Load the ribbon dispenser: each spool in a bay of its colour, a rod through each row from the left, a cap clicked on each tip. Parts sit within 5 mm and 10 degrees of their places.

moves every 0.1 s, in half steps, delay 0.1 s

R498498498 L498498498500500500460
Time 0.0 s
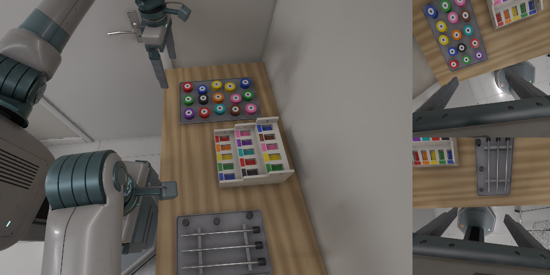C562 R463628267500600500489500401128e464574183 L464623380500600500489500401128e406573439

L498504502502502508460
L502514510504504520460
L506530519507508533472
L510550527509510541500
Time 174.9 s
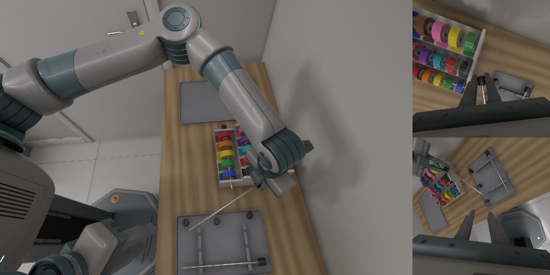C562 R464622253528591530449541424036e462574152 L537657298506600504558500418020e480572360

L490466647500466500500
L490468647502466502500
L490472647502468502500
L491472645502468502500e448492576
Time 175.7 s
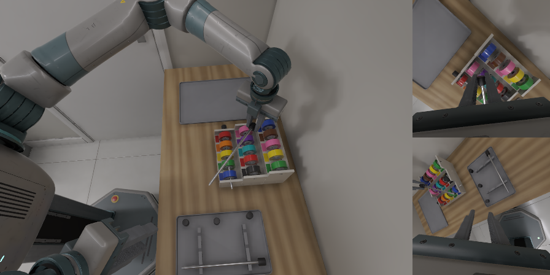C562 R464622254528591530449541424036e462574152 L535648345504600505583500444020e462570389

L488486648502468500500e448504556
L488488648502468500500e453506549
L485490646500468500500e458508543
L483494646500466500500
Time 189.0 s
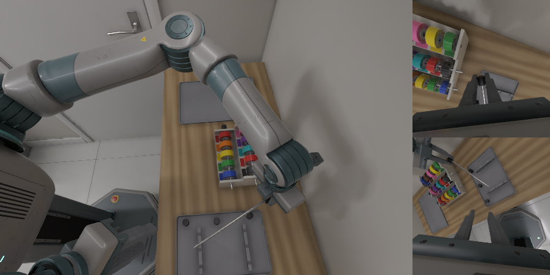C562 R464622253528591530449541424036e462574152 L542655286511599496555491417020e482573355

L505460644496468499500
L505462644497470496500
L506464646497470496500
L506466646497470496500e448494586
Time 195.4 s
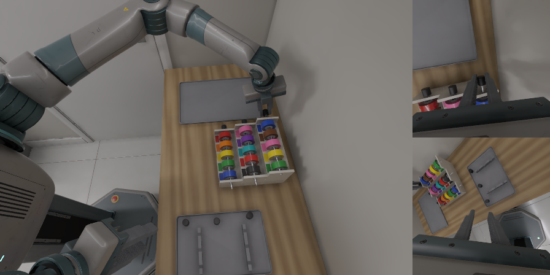C562 R464622254528591530449541424036e462574152 L553663361525596508596474507020e461579393

hold
hold
hold
hold
R506522507487500499500 L497498496500500500514
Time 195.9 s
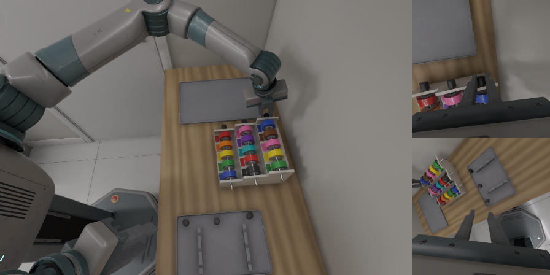C562 R464622254528591530449541424036e462574152 L553663359525596508596474507020e461579392

R515548515475498499500 L498496500498500502500
R526580525467496497500 L496490521491500508500
R533602530465494497500 L493482546481502516500
R535618530469494496500 L490478559470502525500
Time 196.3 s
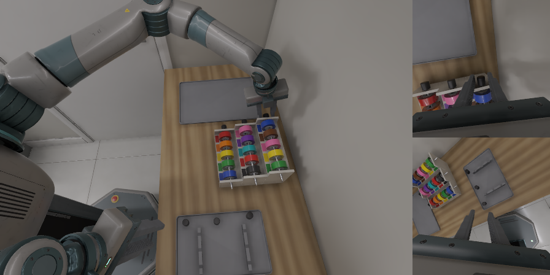C562 R468633257529594517451530418036e468575164 L553662362522597504597478507034e461580392

R533622530471496498500 L489478553465504530500
R530626526473496497500 L490486529463504530500
R530626525473496497500 L495494505467504527500
R527628523473496497500 L496500493477504519500
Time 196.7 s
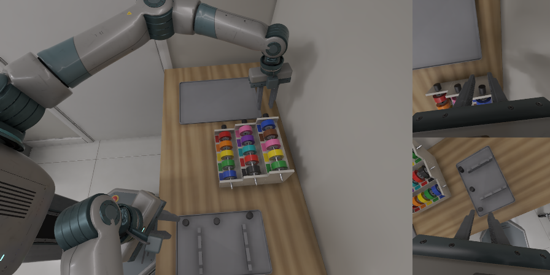C562 R474653262529596502453516413036e473585178 L552660368506599485600495508034e463583390

R525626521473496495500 L496500493488502511500
R520618518474496495500
R513606514477496497500
R506572507483496497500
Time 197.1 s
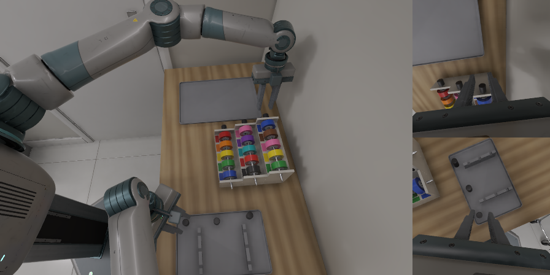C562 R478672265530595488455504411036e475595191 L552661368501598479600501507034e466585387

R502540502
hold
hold
hold
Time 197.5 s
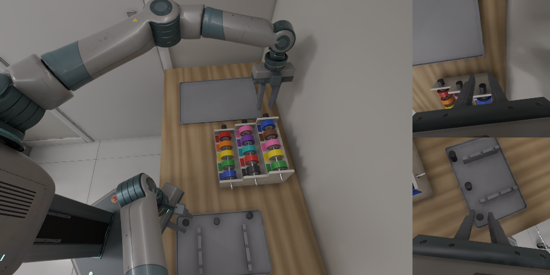C562 R478678265531594485456500410036e475598195 L552661368501598480600501507034e466585387

hold
hold
hold
L496498499
R497496496
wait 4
R498512500 L498498498500500500466
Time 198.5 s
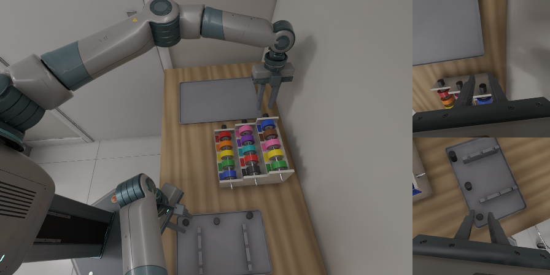C562 R478677265531594485456500410036e475597194 L552661368501598480600501507034e466585387

R496522503
R495532503
R496532503
R498532500
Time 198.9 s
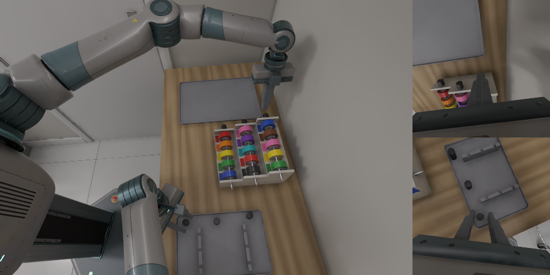C562 R478681266531594485456500410036e475600195 L552661368501598480600501507000e466585387

R498528498
R498520498
hold
hold
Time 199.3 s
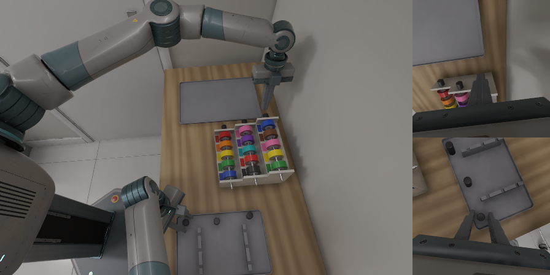C562 R478685266531594485456500410036e475603196 L552661368501598480600501507000e466585387

hold
R498498498500500500464
hold
hold
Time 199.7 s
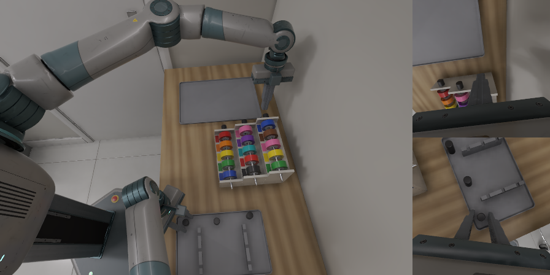C562 R478686266531594485456500410021e475603196 L552661368501598480600501507000e466585387

hold
R500494498502500502500
R508476500511500502500
R521456502521502504500
R536442505532502506500
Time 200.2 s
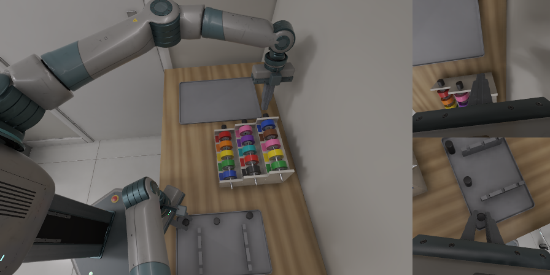C562 R478684266530594487456502410021e475602192 L552661368501598480600501507000e466585387

R551442508540504506500
R564446511546504507500 L497496496
R575448515549504508500
R585450517551504508500
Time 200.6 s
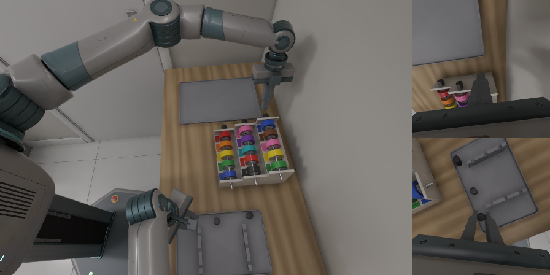C562 R487675268527596507454519413021e472600177 L552661368501598480600501507000e466585387

R596450519551504508500
R604454521550504506500
R609456522550504506500
R613458524550506506500
